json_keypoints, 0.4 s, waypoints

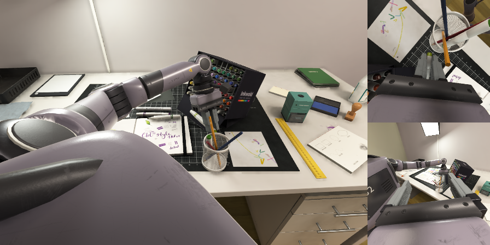R 421 -69 406, -17 98 -7, 98 17 8, 94. L 474 415 90, -2 -43 -90, -100 7 -1, 15. Camera 108 70 504, 45 64 -62, 81 -58 0
{"right": {"points": [440.8, -186.6, 414.5, 364.8, -78.5, 401.5, 476.7, -58.8, 410.7]}, "left": {"points": [476.3, 467.1, 198.6, 456.3, 416.5, 90.2, 491.4, 413.9, 90.7]}}

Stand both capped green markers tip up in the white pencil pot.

{"right": {"points": [440.5, -186.7, 414.4, 364.4, -78.6, 401.4, 476.3, -58.9, 410.6]}, "left": {"points": [479.8, 466.6, 214.9, 489.1, 409.9, 109.0, 508.8, 409.3, 113.0]}}
